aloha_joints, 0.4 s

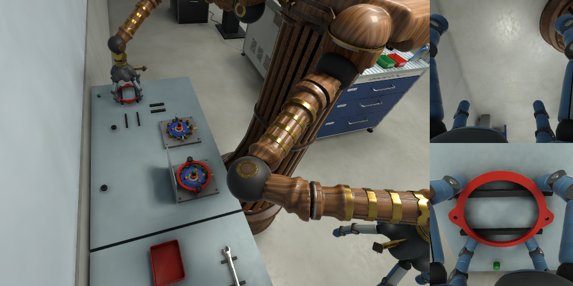R joints 73 91 -121 96 87 -59 -8, 588 -549 871, 0 0 -100, 84 54 0, 141, tips 0 -82 179, 81 0 179, 0 80 179, -80 0 179. L joints 16 75 80 126 -83 -106 -21, 212 686 1111, 0 0 -100, 50 -87 0, 195, tips 0 110 179, 110 0 179, 0 -110 179, -110 0 179. Torso joints 412. Base. Camera 744 600 1763, -37 -53 -77, -87 48 9
[0.280, 1.316, 1.403, 2.207, -1.455, -1.856, -0.358, 1.00, 0.000, 0.110, 0.179, 0.110, 0.000, 0.179, 0.000, -0.110, 0.179, -0.110, 0.000, 0.179, 1.268, 1.580, -2.118, 1.683, 1.513, -1.024, -0.139, 0.72, 0.000, -0.082, 0.179, 0.081, 0.000, 0.179, 0.000, 0.080, 0.179, -0.080, 0.000, 0.179, 0.412, 0.000, 0.000, 0.000]

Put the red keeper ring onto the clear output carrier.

[0.278, 1.308, 1.416, 2.208, -1.441, -1.851, -0.355, 1.00, 0.000, 0.110, 0.179, 0.110, 0.000, 0.179, 0.000, -0.110, 0.179, -0.110, 0.000, 0.179, 1.291, 1.666, -2.072, 1.778, 1.565, -1.059, -0.104, 0.63, 0.000, -0.066, 0.178, 0.057, 0.000, 0.177, 0.000, 0.057, 0.177, -0.056, 0.000, 0.177, 0.419, 0.000, 0.000, 0.000]
